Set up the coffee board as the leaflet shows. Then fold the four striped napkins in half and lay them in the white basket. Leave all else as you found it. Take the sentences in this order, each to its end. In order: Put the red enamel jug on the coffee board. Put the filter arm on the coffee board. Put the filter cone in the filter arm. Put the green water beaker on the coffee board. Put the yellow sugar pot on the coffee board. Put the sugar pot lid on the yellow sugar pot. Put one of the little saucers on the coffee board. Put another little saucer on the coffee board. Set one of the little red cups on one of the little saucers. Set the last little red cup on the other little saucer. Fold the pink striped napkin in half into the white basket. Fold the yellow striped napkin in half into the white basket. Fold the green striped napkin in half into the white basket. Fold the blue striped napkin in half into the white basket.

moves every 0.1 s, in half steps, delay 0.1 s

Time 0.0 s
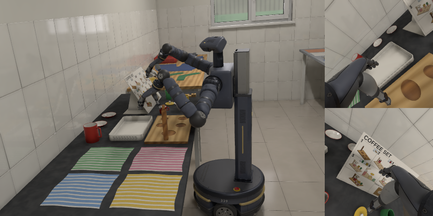C518 R474616805500600500405500530096t515488623i521606624m504606625r487607622l472604602e530594867 L469639691500600500596500470096t515512623i521394624m504394625r487393622l472396602e535649651

hold
E491499
E467496
E433493
E400489
E376486
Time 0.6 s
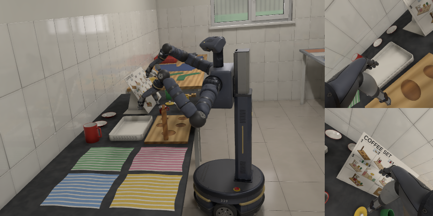C518 R475616805500600500405500530096t515488623i521606624m504606625r487607622l472604602e530594867 L469639691500600500596500470096t515512623i521394624m504394625r487393622l472396602e535649651

E366485
E371486
E393488
E427492
hold
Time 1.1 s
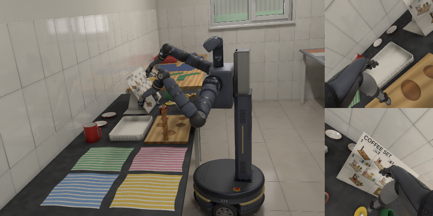C518 R475616805500600500405500530096t515488623i521606624m504606625r487607622l472604602e530594867 L469639691500600500596499470096t515512623i521394624m504394625r487393622l472396602e535649651

hold
hold
hold
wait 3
E501510
E504535
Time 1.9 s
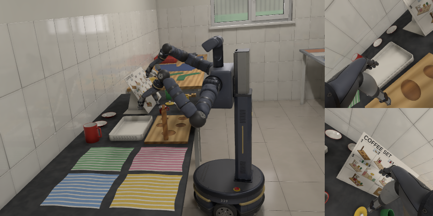C518 R475616805500600500405500530096t515488623i521606624m504606625r487607622l472604602e530594867 L469639691500600500596499470096t515512623i521394624m504394625r487393622l472396602e535649651

E507566
E510588
E510589
E508567
hold
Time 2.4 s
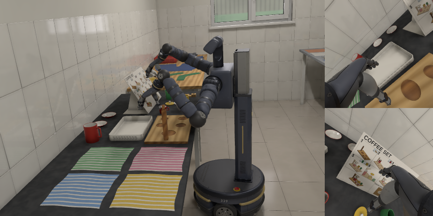C518 R475616805500600500405500530096t515488623i521606624m504606625r487607622l472604602e530594867 L469639691500600500596499470096t515512623i521394624m504394625r487393622l472396602e535649651

hold
hold
hold
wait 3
E509495
E533482
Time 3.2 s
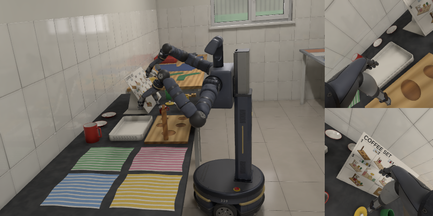C518 R475616805500600500405500530096t515488623i521606624m504606625r487607622l472604602e530594867 L469639691500600500596499470096t515512623i521394624m504394625r487393622l472396602e535649651

E566463
E599444
E622431
E631426
E622431
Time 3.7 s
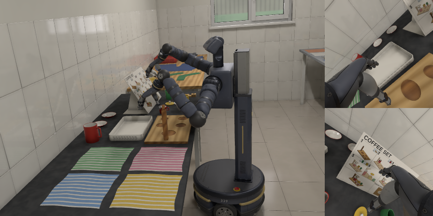C518 R475616805500600500405500530096t515488623i521606624m504606625r487607622l472604602e530594867 L469639691500600500596499470096t515512623i521394624m504394625r487393622l472396602e535649651

E598445
E562465
hold
hold
hold
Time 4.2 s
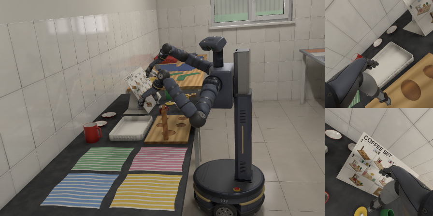C518 R475616805500600500405500530096t515488623i521606624m504606625r487607622l472604602e530594867 L469639691500600500596499470096t515512623i521394624m504394625r487393622l472396602e535649651

hold
hold
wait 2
R500492500e500492500 L500492500e500492500
R500478500e500478500 L500478500e500478500
R502462501e500464500 L500462500e500464500
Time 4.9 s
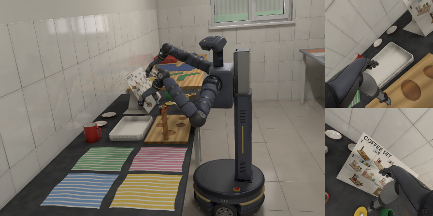C518 R474615805500600500405500530096t515488623i521606624m504606625r487607622l472604602e530593867 L469638691501600500596499470096t515512623i521394624m504394625r487393622l472396602e535648651

R502450501e501454498 L502450501e498452499
R500446500e502450497 L502444501e499446497
R500452500e501454498 L500452500e499452497
R500460500e500460500 L500460500e500460500
R500460500e500462500 L500462500e500462500
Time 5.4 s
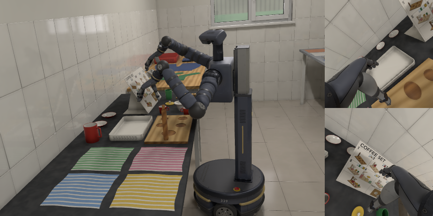C518 R475603805500600500405500530096t515488623i521606624m504606625r487607622l472604602e530582867 L469626691500600500596499470096t515512623i521394624m504394625r487393622l472396602e535636650

R500462500e500462500 L500462500e500462500
R502462501e500462500 L502462501e500462500
R502464501e499464502 L502464501e500464500
R500470500e498466503 L500470500e501472503
R500484500e498476503 L500484500e502484504
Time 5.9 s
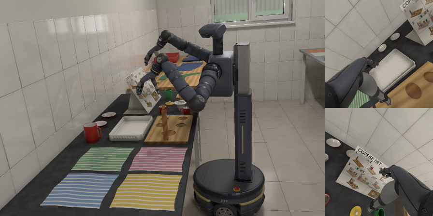C518 R475592805500600500405500530096t515488623i521606624m504606625r487607622l472604602e530570867 L469615691500600500596500470096t515512623i521394624m504394625r487393622l472396602e535624650

Le501496503
hold
hold
hold
hold
L500498500
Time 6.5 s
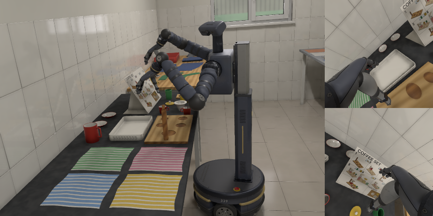C518 R475591805500600500405500530096t515488623i521606624m504606625r487607622l472604602e530569867 L469615691501600500596499470096t515512623i521394624m504394625r487393622l472396602e535624651

Li501500500r500513502l500503502
Li502500500m501500500r501546492l502524507
Li502500500m502500500r502560468l506556494
Lr502547450l507560465
Lr502519457l504535454
Ll501507468
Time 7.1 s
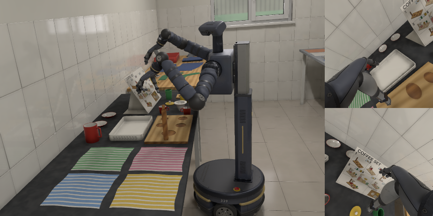C518 R475591805500600500405500530096t515488623i521606624m504606625r487607622l472604602e530569867 L469614691500600500596499470096t515512623i523395624m506394625r489457590l478454594e535624651

Ll500499487
Lr500500497
L498500499500498500500l501500498
L494502498502496501500l501500498
L485504494503492502500
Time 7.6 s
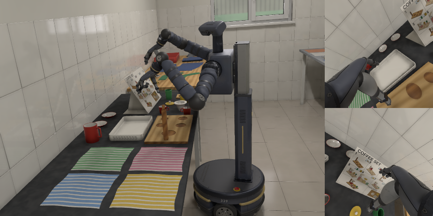C518 R475591805500600500405500530096t515488623i521606624m504606625r487607622l472604602e530569867 L469614691500600500596500471096t515512623i523394624m506394625r490460567l479461561e535624651

L477508491506490502500l500500499
L469510488509486504500
L462512484511480505500
L456512482511478505500
L452514482511476505500
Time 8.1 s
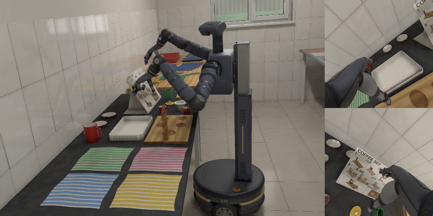C518 R475591805500600500405500530096t515488623i521606624m504606625r487607622l472604602e530569867 L462617688497600506598504482096t515512623i523394624m506394625r490460566l479461559e535626651

L452514482513476506500
L450516480513474506500
L450516480513474506500
L449514482514474507500
L449514482514474507500
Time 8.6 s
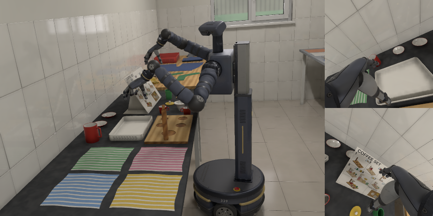C518 R475591805500600500405500530096t515488623i521606624m504606625r487607622l472604602e530569867 L449621683490598516599509506096t515512623i523394624m506394625r490460566l479461559e534627652

L450516480513474506500
L450516480513476506500
L450516480513476506500
L449514482513474506500
L451514483513474506500
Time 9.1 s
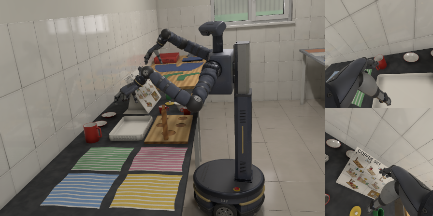C518 R475591805500600500405500530096t515488623i521606624m504606625r487607622l472604602e530569867 L435625679481595525595512529096t515512623i523394624m506394625r490460566l479461559e531627653

L451516483513474506500
L451516483513474506500e482504512
L449516482514474507500
L450516480514474507500
L452518482513474506500
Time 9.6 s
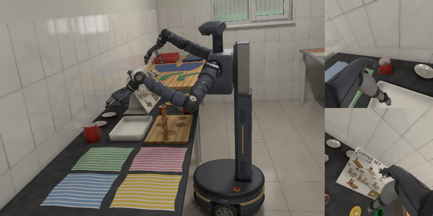C518 R475591805500600500405500530096t515488623i521606624m504606625r487607622l472604602e530568867 L421629674469590530584511553096t515512623i523394624m506394625r490460566l479461559e526628656

L452516482513474506500
L451516483513476506500
L449516482513476506500
L451516483513474506500
L451514483513474506500
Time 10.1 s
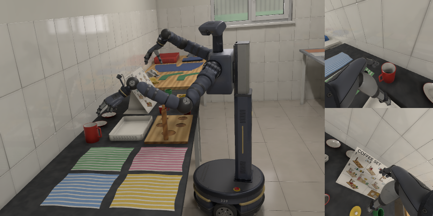C518 R475591805500600500405500530096t515488623i521606624m504606625r487607622l472604602e530569867 L406634668456584533568507573096t515512623i523394624m506394625r490460566l479461559e515632666

L454514486511476505500
L457514485511478505500
L463512487508480506500
L471510490507482505500
L478508492505488503500
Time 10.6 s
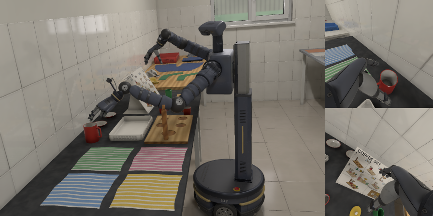C518 R475591805500600500405500530096t515488623i521606624m504606625r487607622l472604602e530569867 L394637664446578531551502586096t515512623i523394624m506394625r490460566l479461559e507633674

L486504495503492502500
L492500497
hold
L500500500500500500500
hold
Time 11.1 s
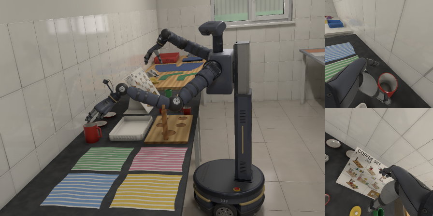C518 R475591805500600500405500530096t515488623i521606624m504606625r487607622l472604602e530569867 L391638663443577530547500588096t515512623i523394624m506394625r490460566l479461559e505632676

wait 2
Lr500501505l500500502
Li499500500m499500500r499495531l502502517
Li498500500m498500500r497465552l498485542
Lr498442545l493450544
Lr499445521l492438523
Lr500471503l495456501
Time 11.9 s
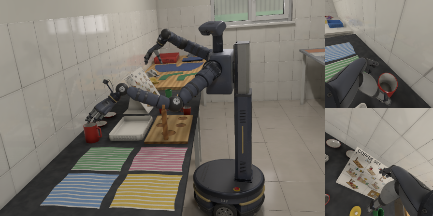C518 R475591805500600500405500530096t515488623i521606624m504606625r487607622l472604602e530569867 L391638663443577530547500588096t515512623i521394624m504394625r487417623l474429610e505632676

Lr500487499l500483495
Lr500492499l500492496
L499504502l500494497
L496508502
L492518504
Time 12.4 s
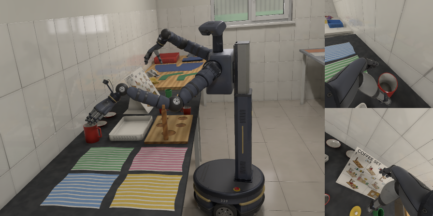C518 R475591805500600500405500530096t515488623i521606624m504606625r487607622l472604602e530569867 L391639664443577530547500588096t515512623i521394624m504394625r488394622l472396603e505632676

L488526506
L484534509
L480538511
L479542510
L480542508
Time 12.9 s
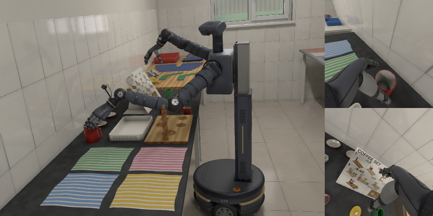C518 R475591805500600500405500530096t515488623i521606624m504606625r487607622l472604602e530569867 L387647666443577530547500588096t515512623i521394624m504394625r488393622l472396603e503634680

L482540509
L484534509
L488526506
L492516504
L496508502
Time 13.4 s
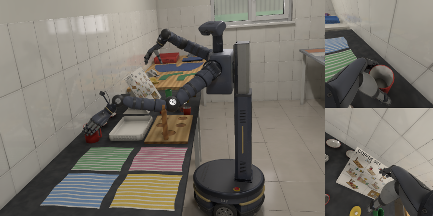C518 R475591805500600500405500530096t515488623i521606624m504606625r487607622l472604602e530569867 L382656667443577530547500588096t515512623i521394624m504394625r488393622l472396603e501635685

hold
hold
Lt500499500i500501500m500502500r500501500l500501501
Lt500490501i500509501m500510500r500510500l501508504
Lt500486501i500515501m500512500r500512500l501509504
Lt500487501m500512500r500511500l500507504
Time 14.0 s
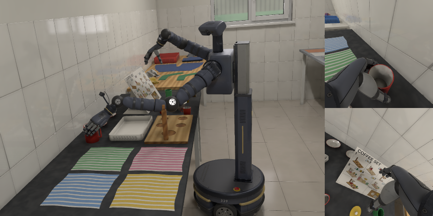C518 R475591805500600500405500530096t515488623i521606624m504606625r487607622l472604602e530569867 L382657668443577530547500588090t515506624i521401625m504400625r488400622l472401605e500635685

Lt500494500i500505500m500505500r500504500l500505502
Li500501500m500501500r500505500l500504502
Lt500490501i500505501m500501500r500506500l500504501
Lt500481500i499509501m500504500
Lt501478500i499511501m500505500
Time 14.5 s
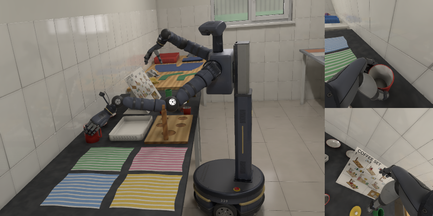C518 R475591805500600500405500530096t515488623i521606624m504606625r487607622l472604602e530569867 L382657668443577530547500588075t515497624i521408626m504407625r488411622l473411609e500635685

Lt501479499i499513500m500506500r500502500
hold
Li500512500
Lt500481500
Li500511501m500505500
Lt501472497i499516500m500508499r500503500
Lt501468496i499518500m500509499r500504500
Lt501467496i499519500
Lt501469497i500518500
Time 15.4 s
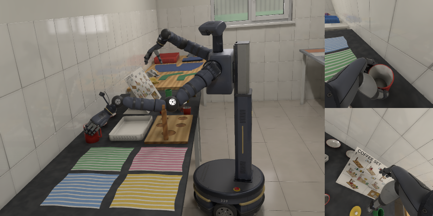C518 R475591805500600500405500530096t515488623i521606624m504606625r487607622l472604602e530569867 L382657668443577530547500588073t516496625i521408625m503408625r487412622l472411609e500635685

Lt500471497m501508500
Li500517500
Lt500472498i500516500m501507500
L500494500t500473498
L500488500
L500476500i499516500
L502464501t501471497m500508500
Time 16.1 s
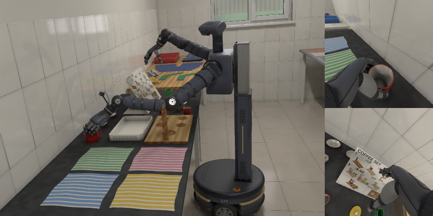C518 R474591805500600500405500530096t515488623i521606624m504606625r487607622l472604602e530569867 L382656668443577530547500588073t515496625i521409625m504407625r487412622l472411609e500634685

L508454503
L515448503
L527450504e516498472
L540454506
L548460508t502472497
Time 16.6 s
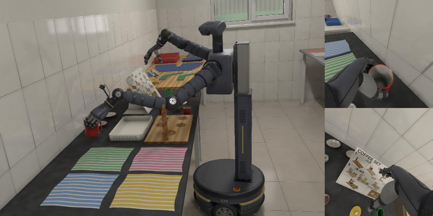C518 R474591805500600500405500530096t515488623i521606624m504606625r487607622l472604602e530569867 L385645668443577530547501589073t514496625i521409625m504407625r487412622l472411609e501633682

L548462508
L543466508
L537470506t502474498i500515500m501507499
L527478504t501475498
L518486502i500514501
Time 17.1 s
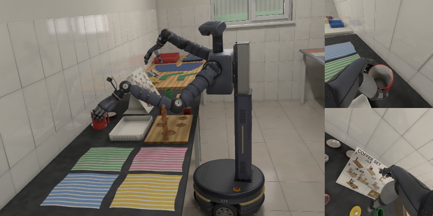C518 R474591805500600500405500530096t515488623i521606624m504606625r487607622l472604602e530569867 L396636670443577529546501589073t515496624i521409625m504408625r487412622l472411609e508635674

L509492501t501476499i499514500m500506500
L504496501
hold
Lt501474498
Lt502472498i500515500m501507500
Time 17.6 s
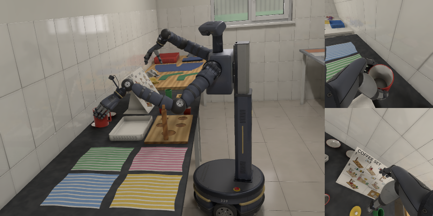C518 R474591805500600500405500530096t515488623i521606624m504606625r487607622l472604602e530569867 L399634670443577530547500588073t515497625i521409625m504408625r487412622l472411609e510635673

R500496500 L500494500
R500486500e500486500 L500484500e500484500
R502472501e500472500 L502472501e501470498
R502460501e500460500 L502458501e501460498
R503450502e501456498 L502448501e497456501
R502450501e501454498 L502448501e497454501
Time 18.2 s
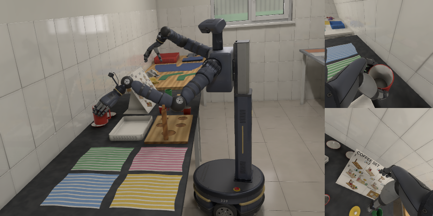C518 R474586805500600500405500530096t515488623i521606624m504606625r487607622l472604602e530563867 L398629670443577530547500588073t515496625i521409625m504408625r487412622l472411609e510630673

R500454500e501456498 L502452501e500456500
R500456500e500458500 L502456501e500458500
R503456499e500458500 L500456500e500458500
R503460499e500460500 L500460500e500460500
R502460501e500460500 L502458501e500460500
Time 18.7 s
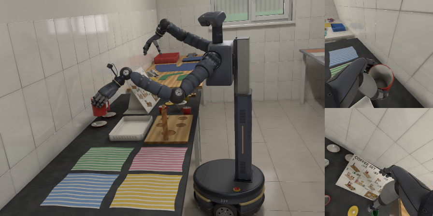C518 R474573805500600500405500530096t515488623i521606624m504606625r487607622l472604602e530552867 L398616670443577530547500588073t515496625i521409625m504408625r487412622l472411609e509618673

R500460500e500460500 L502456501e500460500
R500462500e500460500 L502458501e500460500
R502462501e499462502 L502462501e500460500
R502456501e500458500 L502456501e500458500
R502456501e500458500 L501454498e500458500
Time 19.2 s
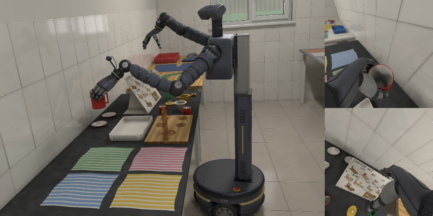C518 R474562805500600500405500530096t515488623i521606624m504606625r487607622l472604602e530539867 L398605670443577530547500588073t515496625i521409625m504408625r487412622l472411609e509605673

R502460501e500460500 L501458498e500458500
R502462501e499460502 L502460501e501460498
R502468501e499462502 L502466501e503462499
R502478501e498472503 L502476501e503472499
Le503486499
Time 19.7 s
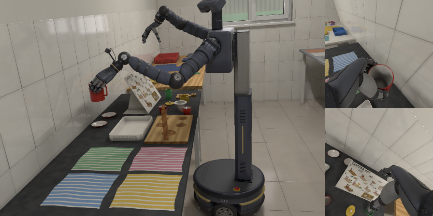C518 R475552805500600500404500530096t515488623i521606624m504606625r487607622l472604602e530529867 L398595670443577530547500588073t515496625i521409625m504408625r487412622l472411609e510595673

hold
hold
hold
hold
B499500500
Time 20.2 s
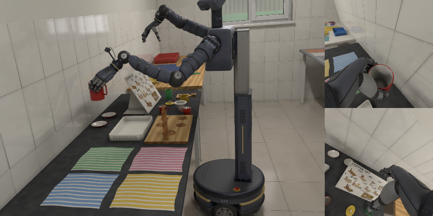C518 R474552805500600500405500530096t515488623i521606624m504606625r487607622l472604602e530529867 L398595670443577530547500588073t515496625i521409625m504408625r487412622l472411609e510595673

B493500500
B481500500
B468500500
B457500500
B448500500
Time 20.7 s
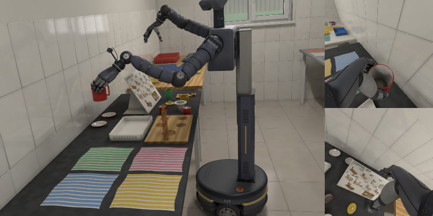C518 R482552802501600500405501530096t515488623i521606624m504606625r487607622l472604602e542529864 L406595668444577530547500588073t515496625i521409625m504408625r487412622l472411609e521595669

B440500500
B436500500
B435500499
B437500499
B440500500
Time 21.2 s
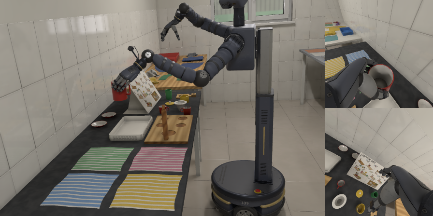C518 R511551793500600500405500530096t515488623i521606624m504606625r487607622l472604602e567529856 L435594659443577530547500588073t515496625i521409625m504408625r487412622l472411609e547595661

R499500502 B446500500
B455500500
B467500500
B479500500
B491500500
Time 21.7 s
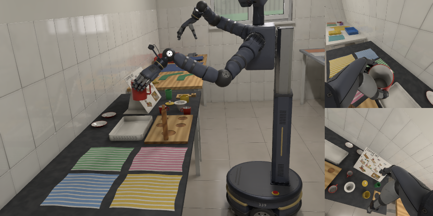C518 R538551785500600500405500530096t515488623i521606624m504606625r487607622l472604602e592529848 L461594651443576530547500588073t515496625i521409625m504408625r487412622l472411609e572595654

B498500505
B501500514
B501500526
L505496493 B500500537
R505496494 L506496492 B500500547
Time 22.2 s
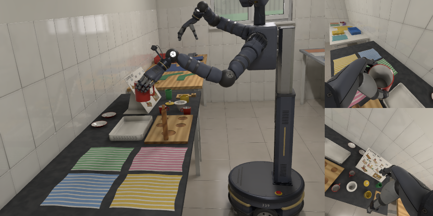C518 R537552781500600500404500526096t515488623i521606624m504606625r487607622l472604602e591529845 L466594644442577528544501590073t515496625i521409625m504408625r487412622l472411609e577595650

L505498494 B500500556
B500500563
B500500569
R501500499 L503496500 B500500573
B500500577
